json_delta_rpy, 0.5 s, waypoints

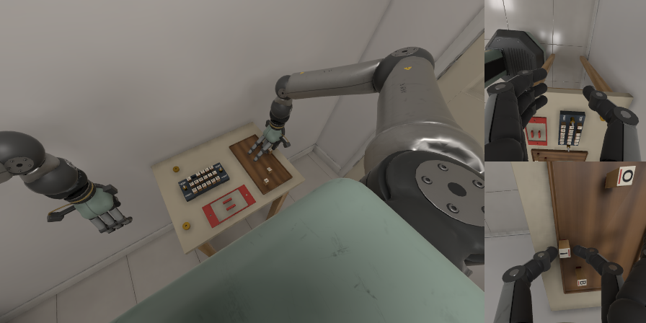R 487 -419 844, 0 5 -100, -1 100 5, 21, tips 0 -20 145, 23 102 129, 0 19 146, -23 103 129. L 471 199 949, 0 0 -100, 100 0 0, 52, tips 0 35 145, 23 -34 147, 0 -34 147, -23 -34 147. Base. Head -31 56. Camera 116 -38 1501, 48 -29 -83, -52 -85 0

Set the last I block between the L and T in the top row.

{"right": {"position": {"x": 0.4, "y": 0.0, "z": 0.1}, "grip": 0.00, "thumb": {"thumb_x": 0.0, "thumb_y": 6.8, "thumb_z": 0.0}, "index": {"index_x": 0.0, "index_y": -0.2, "index_z": 0.4}, "middle": {"middle_x": 0.0, "middle_y": -8.6, "middle_z": 0.1}, "ring": {"ring_x": 0.0, "ring_y": 0.1, "ring_z": 0.3}}, "left": {"position": {"x": 0.1, "y": 0.0, "z": 0.0}, "thumb": {"thumb_x": 0.0, "thumb_y": -0.7, "thumb_z": 0.2}, "index": {"index_x": 0.0, "index_y": -0.1, "index_z": -0.1}, "middle": {"middle_x": 0.0, "middle_y": -0.1, "middle_z": -0.1}, "ring": {"ring_x": 0.0, "ring_y": -0.1, "ring_z": -0.1}}, "base": {"forward": 0.0, "left": 0.1, "turn_left": 0.0}}
